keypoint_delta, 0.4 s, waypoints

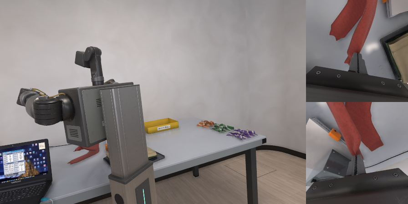R -529 389 1513, 5 94 33, -99 1 13, 4. L -563 387 1222, 2 99 16, 99 0 -13, 2. Base. Camera 545, -1 12 99, 99 11 0

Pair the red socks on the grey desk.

R483526564506492520497492521 L482523569507498511498498512
